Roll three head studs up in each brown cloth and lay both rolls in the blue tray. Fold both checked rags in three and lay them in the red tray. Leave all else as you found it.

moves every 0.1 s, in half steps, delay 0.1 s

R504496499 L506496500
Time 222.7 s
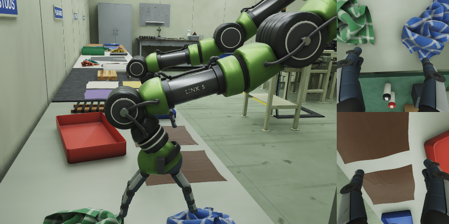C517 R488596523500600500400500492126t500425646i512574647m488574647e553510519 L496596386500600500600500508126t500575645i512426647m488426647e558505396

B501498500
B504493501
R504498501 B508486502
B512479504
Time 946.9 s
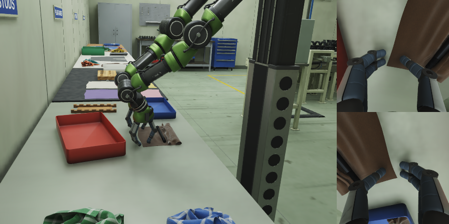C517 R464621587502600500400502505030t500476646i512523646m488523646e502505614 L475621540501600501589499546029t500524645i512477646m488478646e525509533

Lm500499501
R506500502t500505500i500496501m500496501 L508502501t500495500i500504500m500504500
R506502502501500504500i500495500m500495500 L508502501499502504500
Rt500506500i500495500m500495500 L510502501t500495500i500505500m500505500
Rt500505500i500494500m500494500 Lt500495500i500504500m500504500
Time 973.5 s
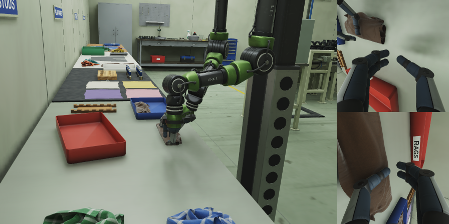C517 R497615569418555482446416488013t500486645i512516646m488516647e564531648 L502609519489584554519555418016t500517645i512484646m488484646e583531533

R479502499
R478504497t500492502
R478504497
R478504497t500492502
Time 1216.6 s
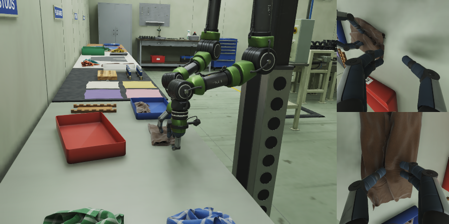C517 R500619567463593492409462480030t500476646i512523647m488523647e550531635 L506612520487581557517559421040t500529646i512472647m488472647e586531535

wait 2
Rt500494501
hold
R502496501t500504500i500495500m500495500
R503494503t500505500
R503486503500498500500t500506500i500495500m500495500
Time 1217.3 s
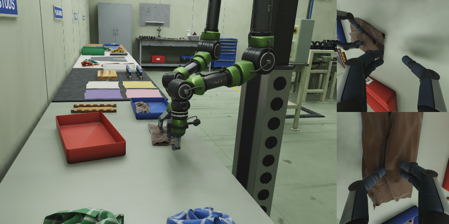C517 R500619567463593492409463480027t500477646i512521647m488521647e550531635 L506612520487581557517559421040t500529646i512472647m488472647e586531535

R501478503t500503499m500498500
R499472502498498506500t500509497i500493498m500493498
R496470501497500516500t500504499i500498499m500498499
R489468501493500527500t500507497i500495498m500495498
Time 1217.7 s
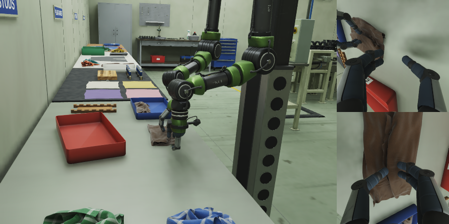C517 R500616567463593492410462480016t500483645i512516646m488517646e551531636 L506612520487581557517559421040t500529646i512472647m488472647e586531535

R480470502493500535500t500497501i500502501m500502501
R472474503492500537500
R465480503491500539500
R462486500491500539500t500498501
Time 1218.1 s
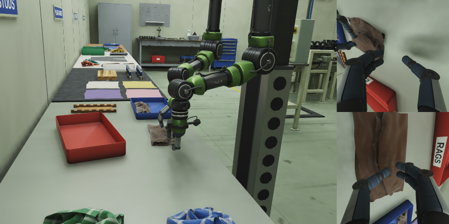C517 R496611567447584488418446481014t500484645i512516646m488516646e555531642 L506612520487581557517559421040t500529646i512472647m488472647e586531535

R460494499491500539500
R456500498491500539500
R454504499491500539500
R458508499492500537500
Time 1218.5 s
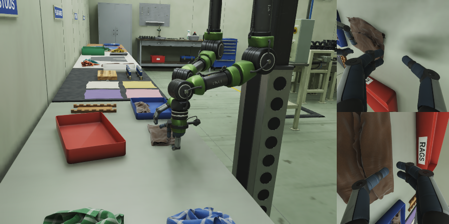C517 R489610567431571485431429485016t500483645i512516647m488516646e556531644 L506612520487581557517559421040t500529646i512472647m488472647e586531535

R466508499491498535500
R477510499493498527500
R485514499
R492516499
